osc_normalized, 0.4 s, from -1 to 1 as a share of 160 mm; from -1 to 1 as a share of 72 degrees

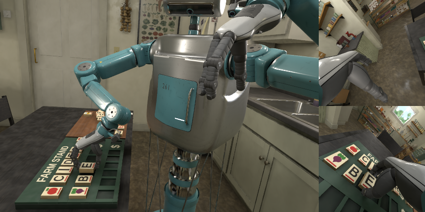R 427 -121 808, 0 0 -100, 80 -60 0, 46, tips 15 14 124, 21 75 125, 4 75 125. L 387 339 1183, 0 0 -100, -100 0 0, 96, tips 15 12 123, 21 -106 124, 4 -106 125. Base. Camera 709 509 1234, -68 -69 -27, -73 68 9

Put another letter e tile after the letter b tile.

[0.000, 0.005, -0.012, -0.004, 0.002, 0.006, 0.36, 0.001, 0.001, 0.001, 0.000, 0.000, 0.000, 0.000, 0.000, 0.000, 0.000, 0.000, 0.000, 0.000, 0.000, 0.000, -1.00, 0.000, 0.000, 0.000, 0.000, 0.000, 0.000, 0.000, 0.000, 0.000, 0.000, 0.000, 0.000]
